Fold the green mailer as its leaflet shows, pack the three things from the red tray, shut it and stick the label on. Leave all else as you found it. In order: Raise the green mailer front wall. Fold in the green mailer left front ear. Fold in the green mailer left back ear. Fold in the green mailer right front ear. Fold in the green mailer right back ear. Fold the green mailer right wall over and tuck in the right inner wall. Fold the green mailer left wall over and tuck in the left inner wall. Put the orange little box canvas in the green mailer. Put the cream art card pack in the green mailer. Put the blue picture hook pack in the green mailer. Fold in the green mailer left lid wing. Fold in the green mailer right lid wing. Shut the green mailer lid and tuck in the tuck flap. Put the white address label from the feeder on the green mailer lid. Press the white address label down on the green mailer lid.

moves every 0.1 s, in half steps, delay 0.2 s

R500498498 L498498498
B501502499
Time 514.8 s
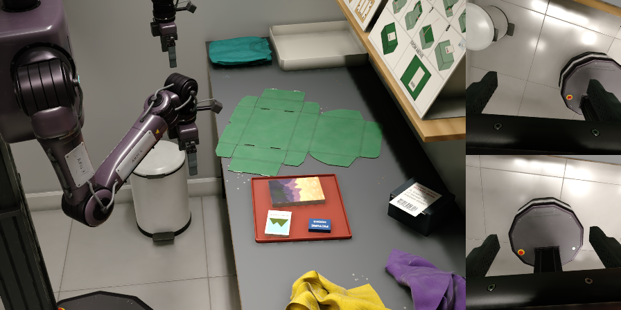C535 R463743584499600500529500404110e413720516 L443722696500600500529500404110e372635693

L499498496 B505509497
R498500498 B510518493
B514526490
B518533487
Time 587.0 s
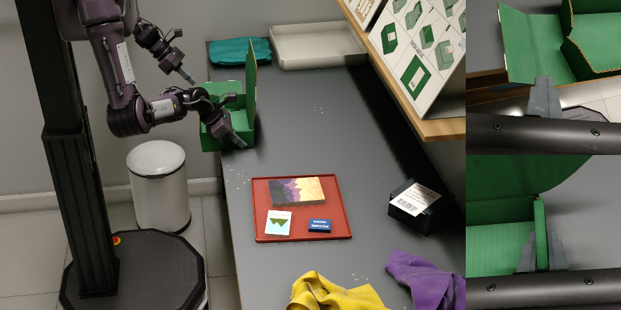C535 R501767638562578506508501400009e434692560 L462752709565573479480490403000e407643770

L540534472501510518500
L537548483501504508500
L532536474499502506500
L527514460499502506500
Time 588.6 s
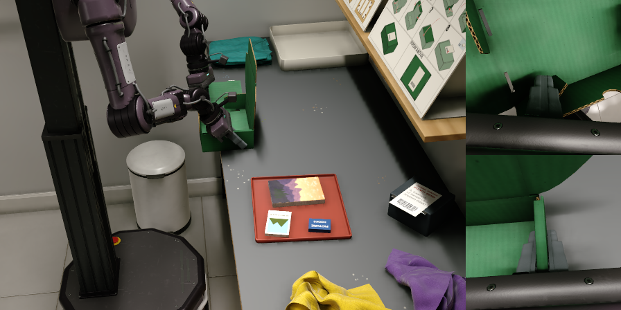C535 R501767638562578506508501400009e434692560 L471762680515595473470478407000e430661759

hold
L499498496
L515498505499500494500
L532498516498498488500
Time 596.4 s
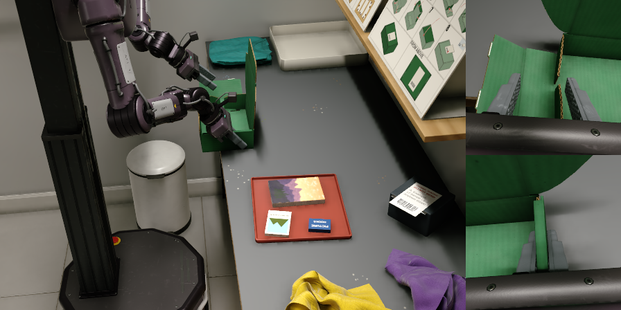C535 R501767638562578506508501400009e434692560 L475748701575566506508499400054e420662761

L434552539503500475500e427540471
L443566535504500477500e431544460
L455572529503500481500e440546452
L482574522502500489500e454544450
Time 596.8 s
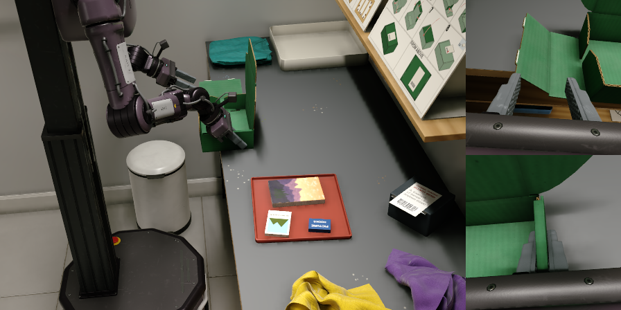C535 R501767638562578506508501400009e434692560 L459756711586550507508500400054e407668758

L512572512501500496500e471538453
L536558507e487530464
L546540506
L552518505
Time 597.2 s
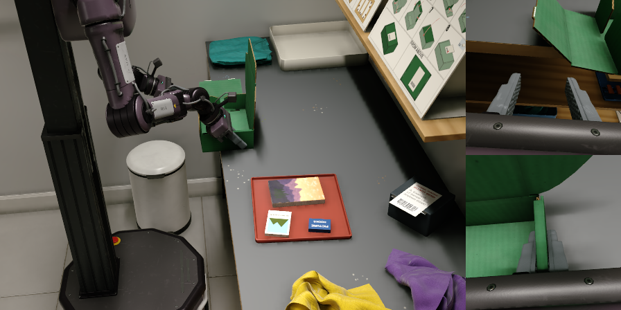C535 R501767638562578506508501400009e434692560 L457772716590542507508500400054e396678747

L549502503
L531484500499504504500
L513468495498510509500
L507466493494520511500
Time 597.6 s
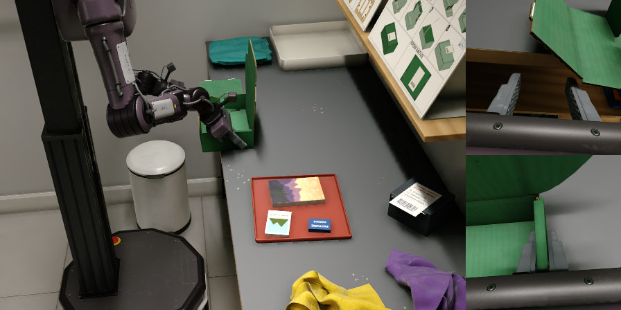C535 R501767638562578506508501400009e434692560 L468775717590543507507500400054e399681744

L508472490490526510500
L510476490487530508500
L512478490487532508500
L514476489487532508500
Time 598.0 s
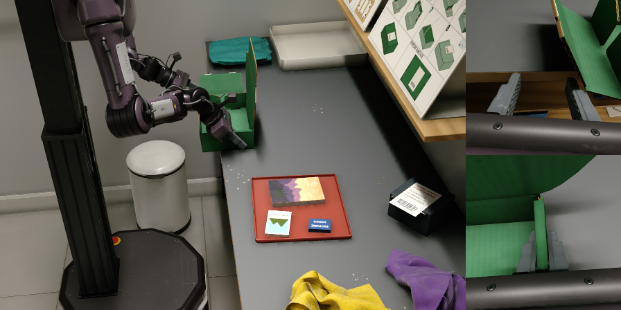C535 R501767638562578506508502400009e434692560 L470769715586550490492494401054e402671755

L514474487487532507500
R499516496497498493500 L518470486489532506500
L520470486491530506500
L526472485493518507500
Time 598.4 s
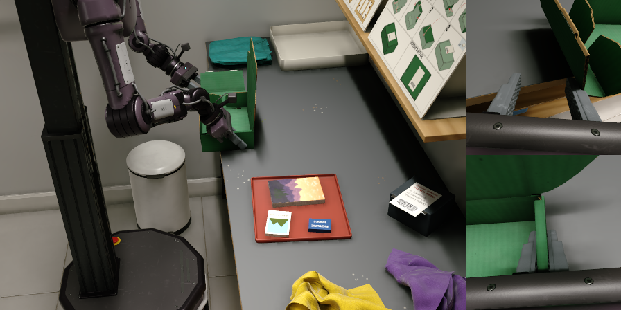C535 R501767637562578506507502400009e434692560 L472764713577553465468485406054e406660763

L530474484498506511500
L531476482502498512500
L533476482502496510500
L535480481504492509500
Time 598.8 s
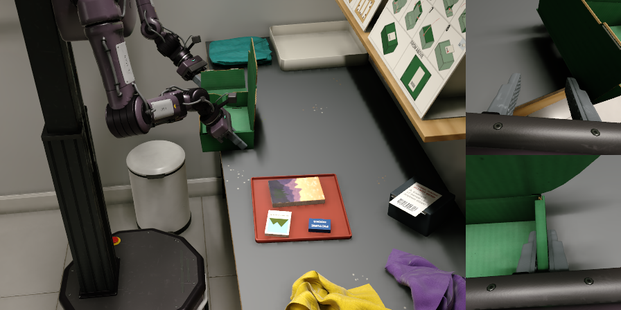C535 R501767637562578505507502400010e434692560 L477758710569557455459479411054e409652767

L537484481504488511500
L537486479504484511500
L535488479504482509500
L534490477504480509500e519514494
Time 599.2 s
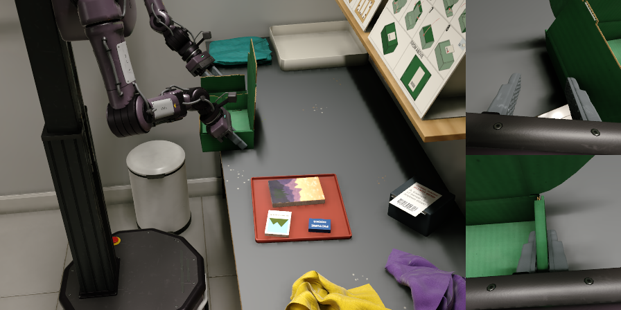C535 R501767637562578504506500400009e434692560 L485755707566564462467479408054e410649768

L533492480504480509500
L522494488503488506500
hold
hold
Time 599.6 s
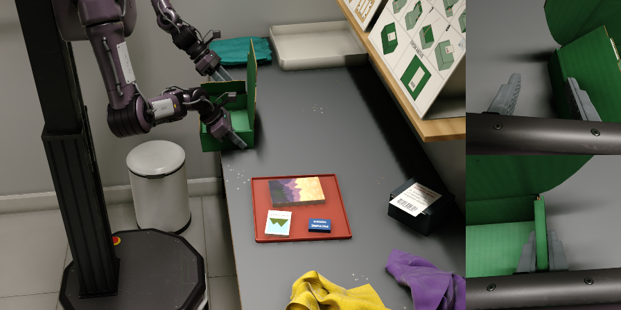C535 R501767637562578504507500400009e434692560 L492752703566570472481480404054e414652767

L500500498
hold
L503498493500496500500
L512490486501488504500
L516484477500482508500
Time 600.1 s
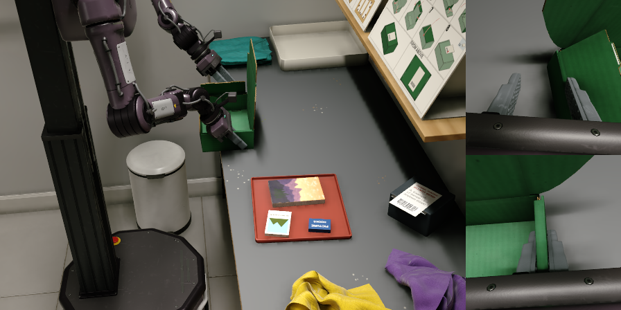C535 R501767637562578505507500400009e434692560 L492752703566570473482480404054e414652767

L514488467500480508500
L509496462501478506500
L509506462501478504500
L507514464500482502500
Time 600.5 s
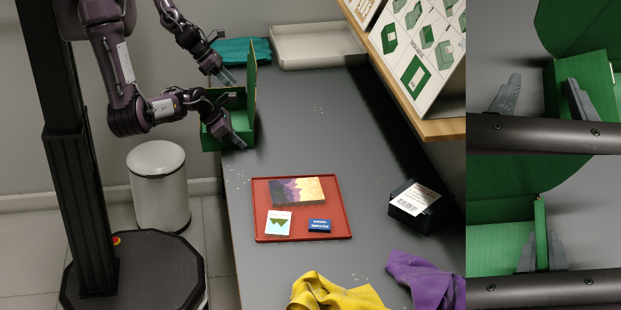C535 R501767637562578505507501400009e434692560 L494750699565573481494479402054e416655766

L507524474500490502500
L505534485505496503500
L501540494513498502500
L498542500521500502500
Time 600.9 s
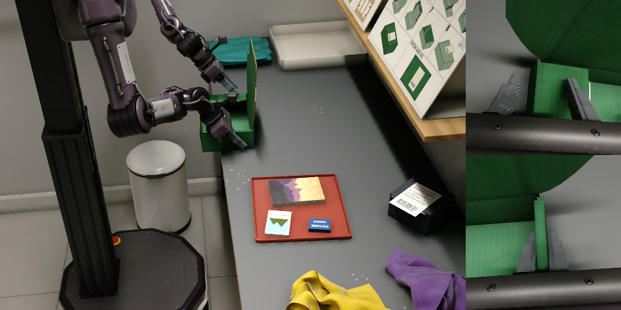C535 R501767638562578505507500400009e434692560 L496753692566575489507480402054e418664760

L496540509527500503500e520528474
L496536513527500503500
L498522509
hold
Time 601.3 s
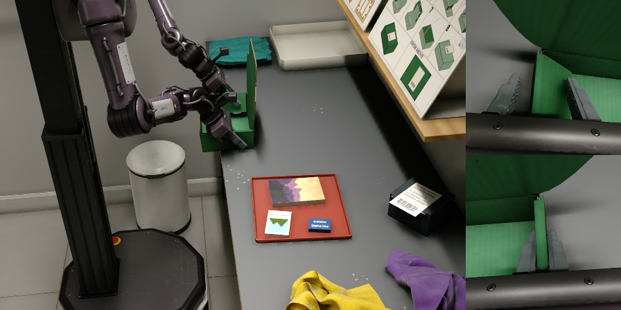C535 R501767638562579505507500400009e434692560 L496761692565576500508493401054e421670755

L498500502502500500500
hold
hold
L502500500502500500460
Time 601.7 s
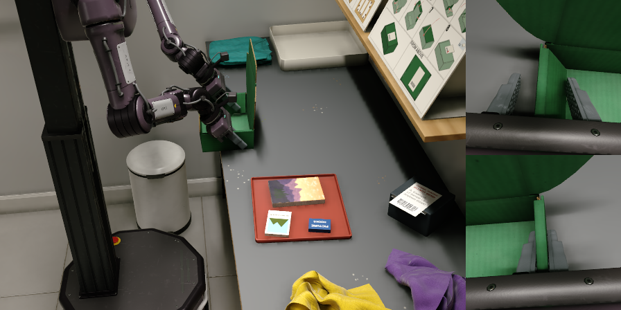C535 R501767638562578505508501400009e434692560 L496764693564576504508499400055e423672753

L502500500502500500460
L500500500500500500460
L500500500500498500460
L500498502500498500473
hold
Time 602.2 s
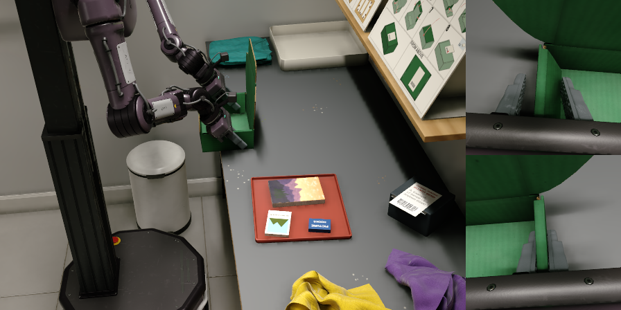C535 R501767638562578506508501400009e434692560 L496764693564576504507500400035e423672753

R500516492 L499504506
L501514504
L500522500
L500532500
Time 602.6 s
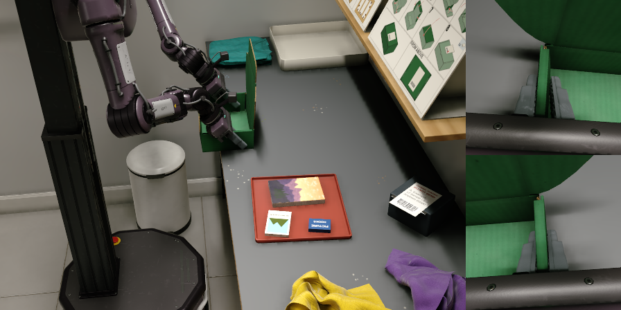C535 R501767638562578505508500400009e434692560 L496764693565576504508498400014e422672753

L500534498
L498526498
L498522498503502504492
hold
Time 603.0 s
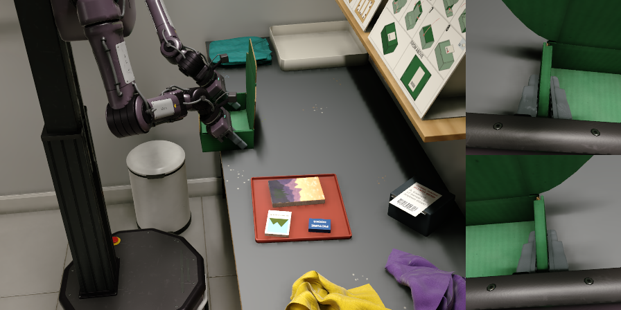C535 R501767638562578505508501400009e434692560 L496766693565576505509499400011e423673752

hold
hold
hold
L500520498502500500504
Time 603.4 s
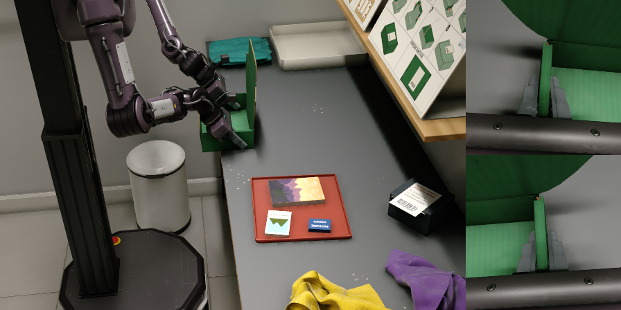C535 R501767638562578505508501400009e434692560 L496766693564577505508500400011e423673752

hold
hold
L499520496
hold
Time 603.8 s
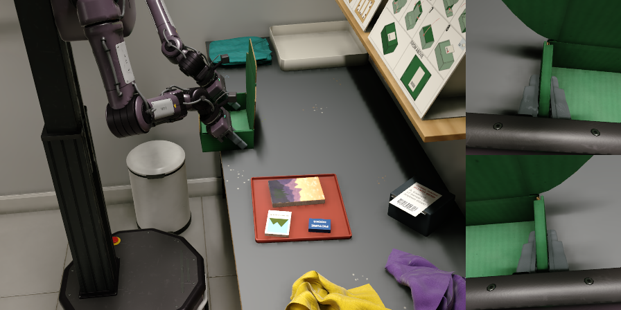C535 R501767638562578505508501400009e434692560 L496766693564577505508500400009e423673752

L499520496
L499524496
L499526496
hold
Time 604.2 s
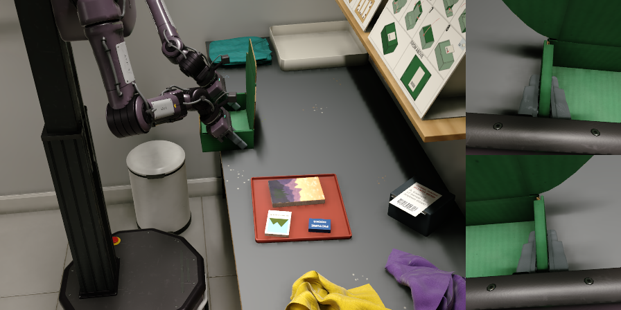C535 R501767638562578505508501400009e434692560 L496767693563577506508500400010e423674752

hold
hold
hold
R499506496499500496500 L499510494
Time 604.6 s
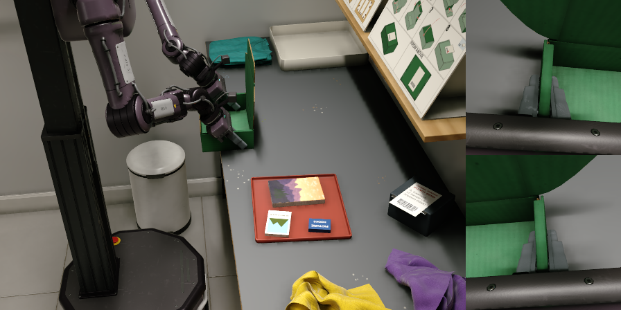C535 R501767638562578505508501400009e434692560 L496767693563577506508500400009e423674752

R501498496500500498500 L499498492500500498500
R512496490502500500500 L509494484
R527496479 L525494473500498498500
R543498468 L540496462
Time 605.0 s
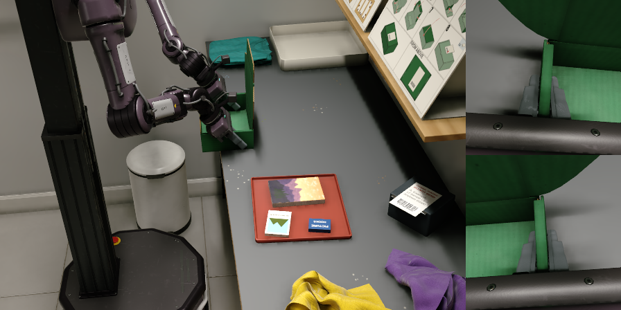C535 R501767638561579505508500400009e434692560 L496767693563578506508500400010e422674752

R557498459500498500500 L554496453e538524462
R565498455 L561498448500498500500e543524455
R567498455 L565498447
R565500455 L562498450
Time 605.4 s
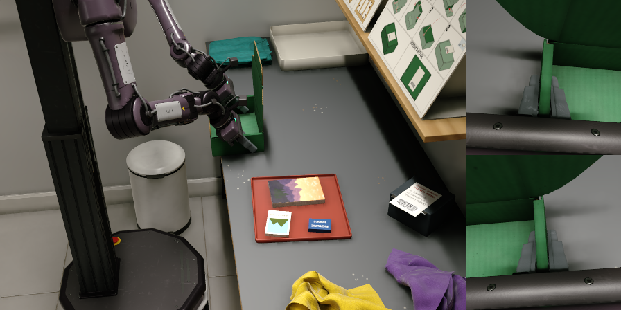C535 R510767631562578506509501400009e434690556 L504767686563577506509500400009e427678746

R559498458 L558498452
R547498467500500498500 L543498459
R532498478 L529496472
R515498491 L514498485
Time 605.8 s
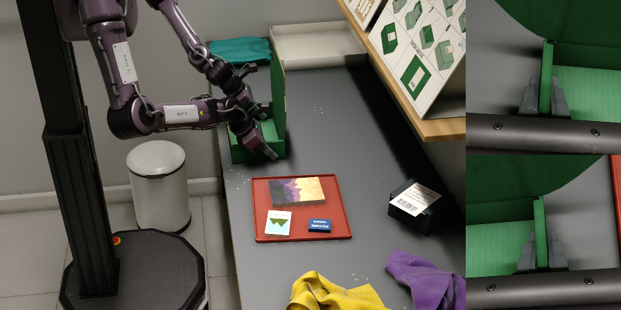C535 R525767620561579506509501400009e436688553 L519767676563577507510501401009e435683735

L503498493
L498500498500498500500
hold
hold
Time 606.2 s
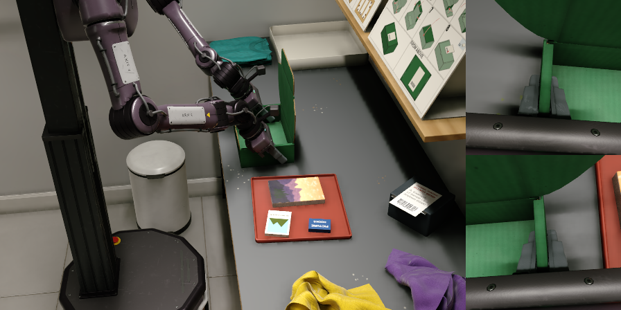C535 R529767616562578506509500400009e437688553 L523766672563577507510501401009e437684731

R497500505502500500535 L498498498498500500535
hold
L496500499
hold
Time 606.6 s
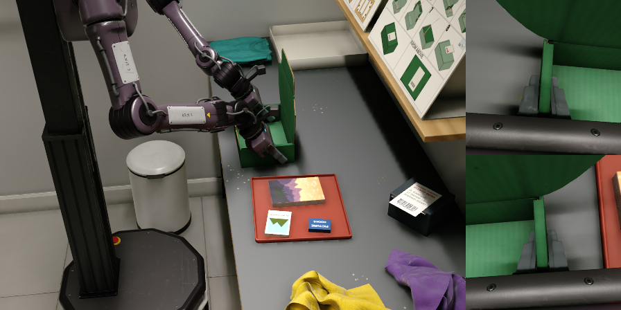C535 R529767616562578507509501400009e437688553 L523766672563577507510500401009e437684731

hold
hold
R496492499e507496495 L496492501
R487458498 L486456501
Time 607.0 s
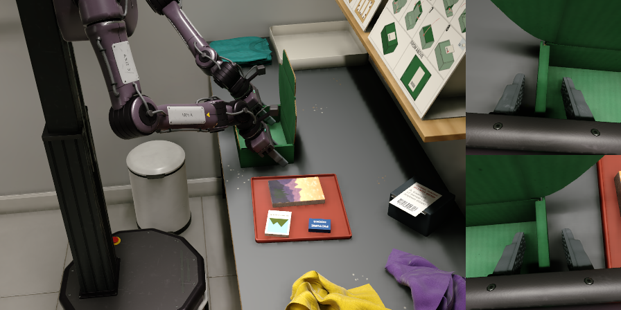C535 R529767617562578507510501400044e437688553 L523766672563577507510500401044e437684731

R479422496 L477420498502502500500e491480540
R470412481498500502500 L476412502502514498500e487472549
R464422462499500504500 L483424505500526498500e477472551
R466444437500500508500 L492448510500532500500e478474545
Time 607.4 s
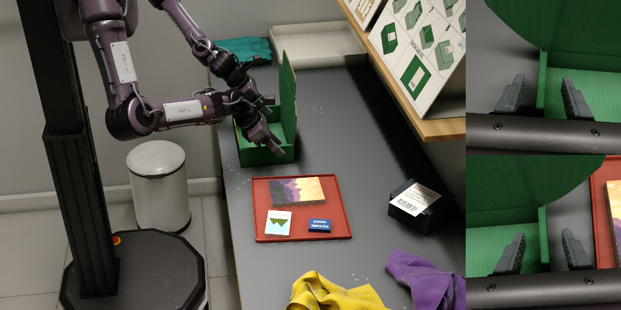C535 R526755616562578507510501400044e436686548 L520755671563577505508500400044e436682736

R466466419498500511500 L498470511500534500500
R465478409498500511500 L500478510500536500500
R462482407498498511500 L500480510500536502500
R462486407498498513500 L498480511500536500500
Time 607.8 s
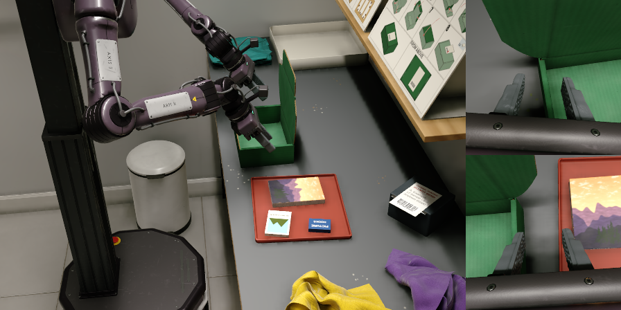C535 R518744601557582506510501400044e428679536 L519744674563577490484501401044e432676747

R462490407498500513500e479440453 L496482511500536500500
R462494407498500513500 L496482513500536500500
R465496413498500511500 L498480513500536500500
R478498447499500506500 L498480513500536500500
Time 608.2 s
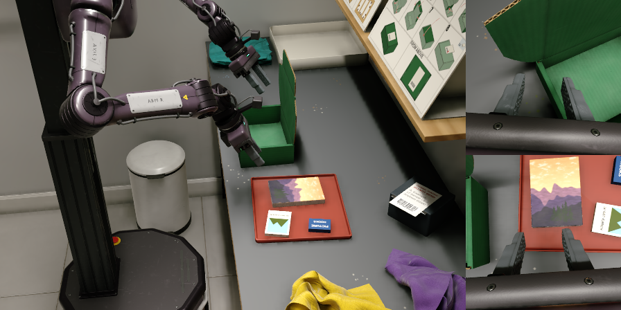C535 R510741581549587506511501401044e420666524 L518740676558577473457501410044e430669753

R491500483 L496480513498536502500
L494482513498536502500
L497482515500536500500
L494480513500536500500
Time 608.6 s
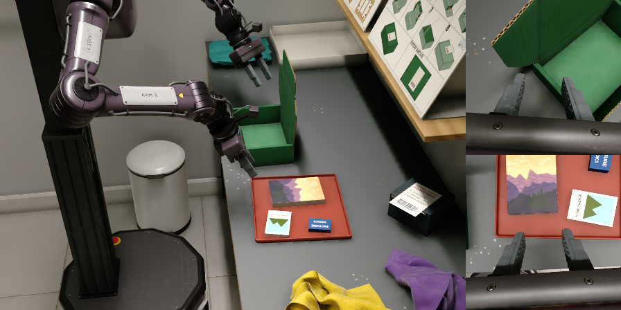C535 R506741571546589506511501401044e418655518 L518736679547577458434500425044e431663758

L494480513500536500500
L494480513500536500500
L494480513500536500500
L494480513500536500500
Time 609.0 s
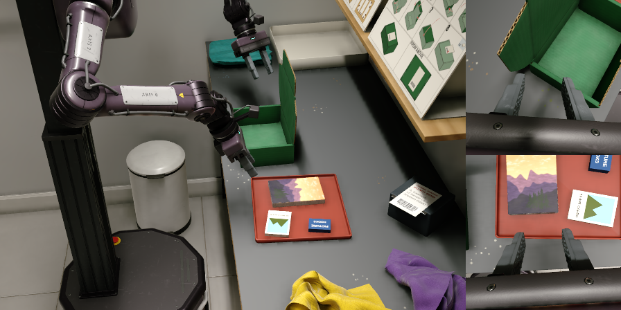C535 R506741571546589505511500401044e418656518 L517732682534577447416500446044e433658760

L497480515500536500500
L501480516500536500500
L513478516500534500500
L544474516500526500500
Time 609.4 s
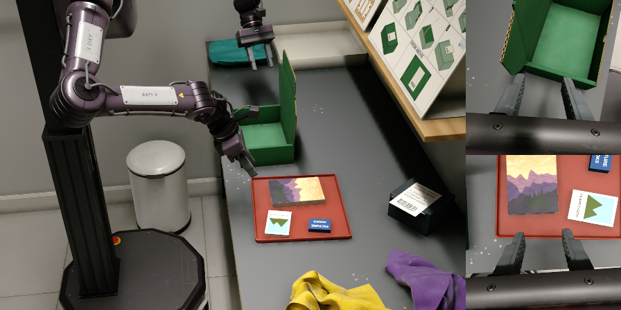C535 R506741571546589505511500401044e418656518 L517728685518577439404500472044e438655759

L568474516500518502500
L550484509
L517494503502502500500
hold
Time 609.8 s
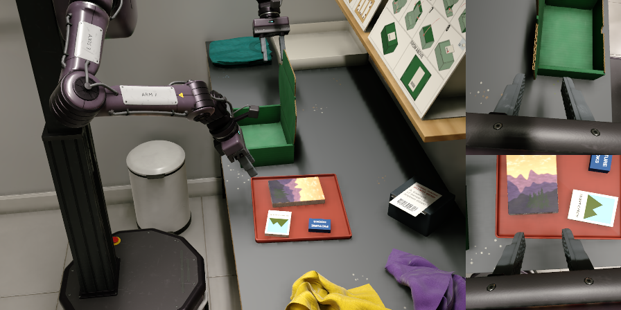C535 R506741571546589505511500401044e418656518 L528722688507577437401500489044e452652753

hold
hold
hold
hold
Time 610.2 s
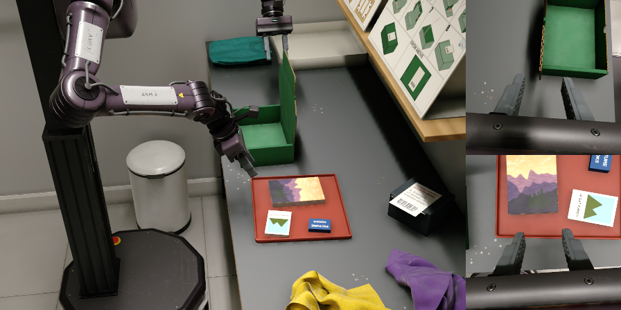C535 R506741571546589505511500401044e418655518 L528722688507578437401500490044e454651752

R498498498 L498500500
hold
R496498501
hold
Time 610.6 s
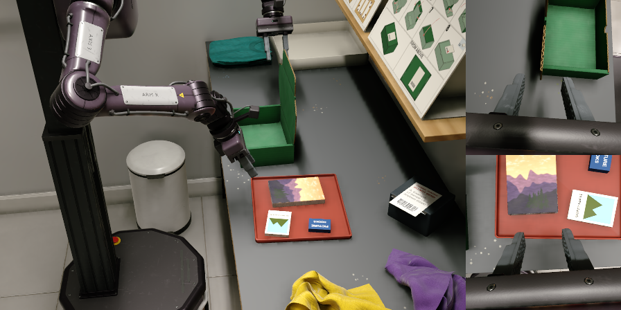C535 R506741571546589505511500401044e418655518 L528723688506578437401500490044e454652752

L498498500
R511506502500502500540
R530522507500502500540
R543532512498502500540
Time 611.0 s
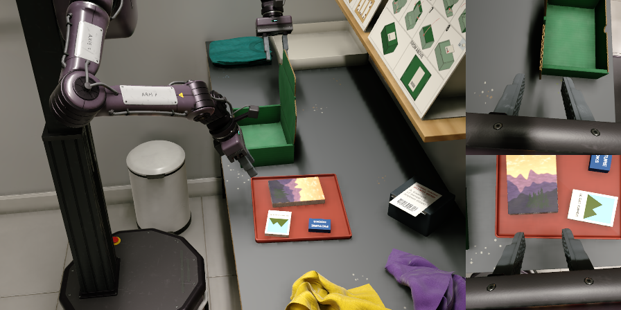C535 R506741571546589505510500401044e418655518 L528723688507578437401500490044e454652752

R548532515498502500540
R548532515500500500540
R545532514500502500540
R545532512500502500536
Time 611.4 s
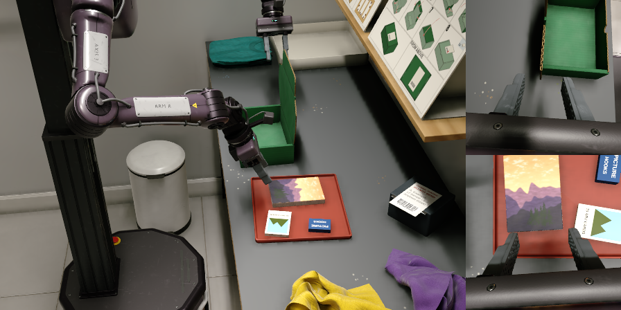C535 R516749574545589504509500400067e422667525 L528723688507578437401500490044e454652752

R547532512
R547532514500502498500
R547532514
R536532509500502500500
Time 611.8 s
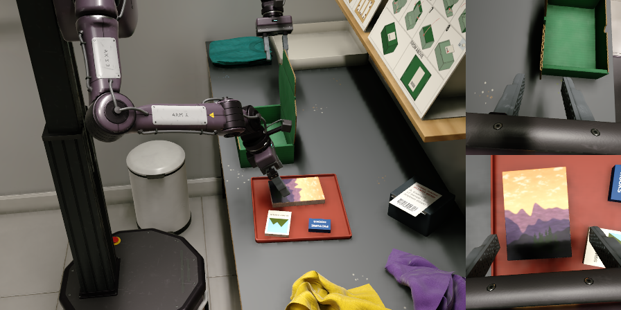C535 R527756577545589504508500400110e429676533 L528723688507578437401500490044e454652752

R517530505
R504530501
R502530498
R500522498
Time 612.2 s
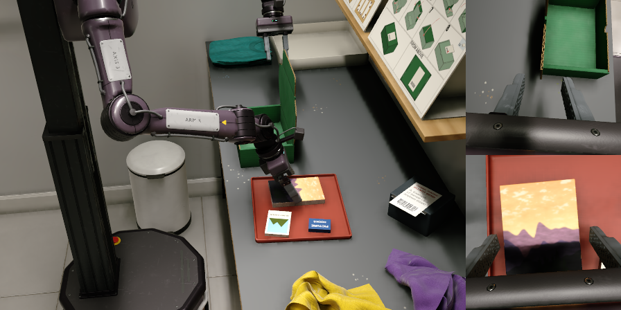C535 R534764579545589503507500400110e435680540 L528723689507578437401500490044e453651752

hold
R498500500
hold
hold
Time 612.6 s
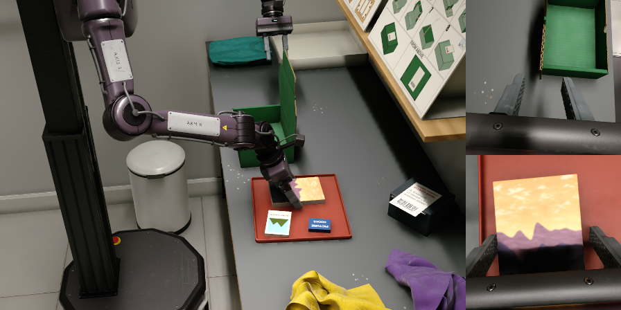C535 R535768578545589503507500400110e436681542 L528723689507578437401500490044e453652752

hold
hold
R496498499
hold
hold
hold
R498498500500500500487
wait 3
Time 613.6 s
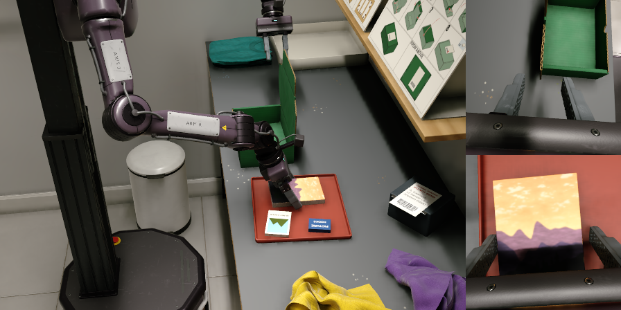C535 R534768578545589503507500400110e435681541 L528723688507578437401500490044e453651752

hold
R498500498500500498496
R498482500
R494450503500500500500e501488484
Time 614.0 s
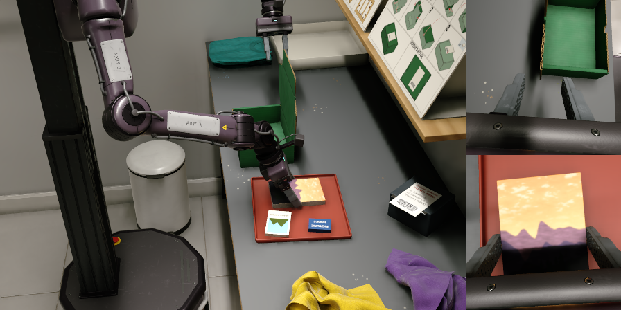C535 R534768578545589503507500400100e436681542 L528723689507578437401500490044e453652752

R480430514
R457432532500498500500
R438444550
R428454562500498500500
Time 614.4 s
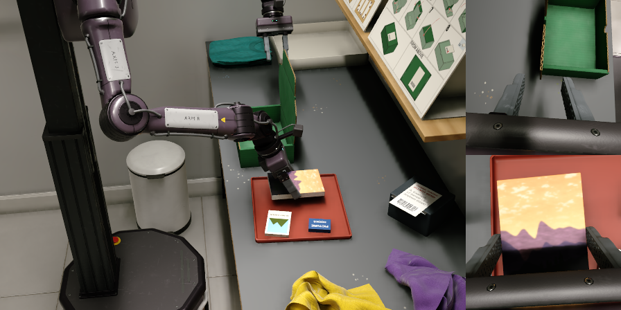C535 R533759580546589503507500400100e434679538 L528723688506578437401500490044e453652752

R434464573500498500500
R449476585500498500500
R466488592500498500500
R483496595
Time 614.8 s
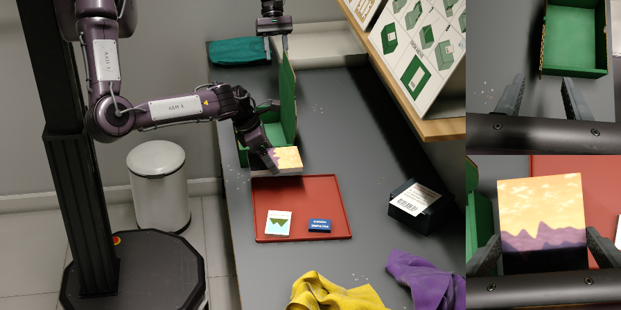C535 R519748593546589504509500400100e427679536 L528722688507578437401500490044e453652752

R492502597e539528548
R494506597502498500500e546524550 Le504494499
R495504594e545520555
R495504594500498500500
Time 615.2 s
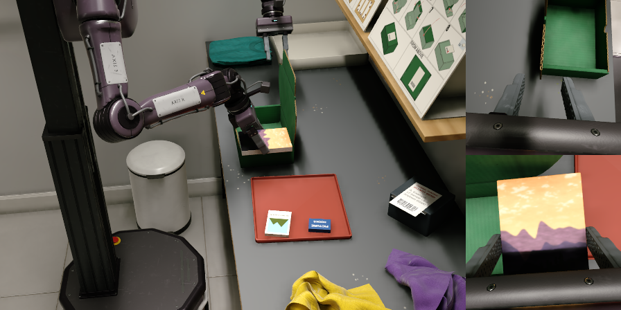C535 R514747614545589504509500400100e432685544 L528723689507578437401500490044e454652752

R496502574
R496500533
hold
hold
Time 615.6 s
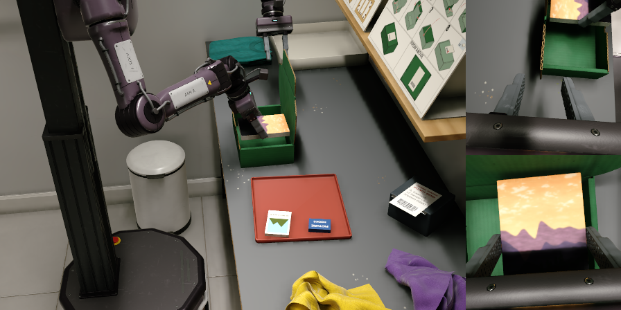C535 R514748634545589505511500401100e441688556 L528723689507578437401500490044e454651752

hold
hold
R500500498
hold
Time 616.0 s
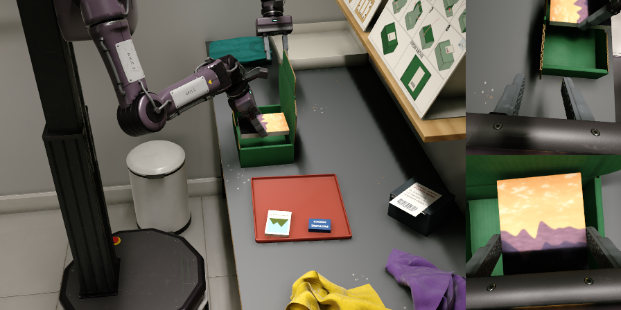C535 R514749635545589505511500401100e441688556 L528723689507578437401500490044e454651752

hold
R500498498
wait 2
R498532498
R498564500
